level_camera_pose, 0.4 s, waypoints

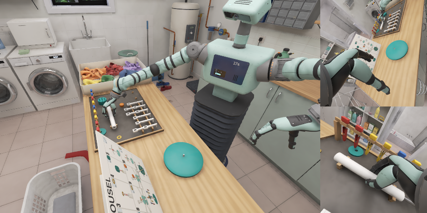R -287 614 709, 14 94 -31, -91 0 -42, 19, tips 13 24 104, 18 55 106, 3 55 105. L 331 338 285, 0 100 -1, 97 0 -22, 81, tips 13 10 103, 18 -89 104, 3 -90 105. Base. Camera 647, 1 60 80, 100 -2 0
R428653427514594469409500458019t500500500i500500500m500500500 L583585321500600499597500478081t500500500i500500500m500500500 B500500500

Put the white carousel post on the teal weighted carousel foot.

R429636427507596472413492452004t502523491i499482494m500492497
